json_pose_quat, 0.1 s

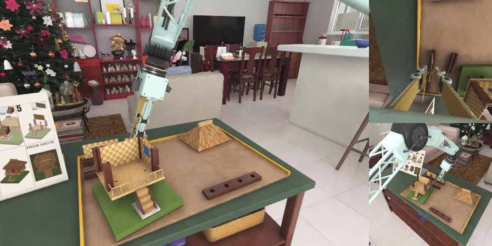R 487 -877 83, 31 15 -94, -43 90 0, 23. Base. Camera 302 -157 435, 0 -92 -39, -100 0 -1
{"arm": {"position": [0.487, -0.877, 0.083], "rotation": [0.168, -0.216, 0.961, 0.040], "gripper": 0.023}, "base": [0.000, 0.000, 0.000]}

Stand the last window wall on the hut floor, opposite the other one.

{"arm": {"position": [0.487, -0.877, 0.075], "rotation": [0.168, -0.215, 0.961, 0.038]}}
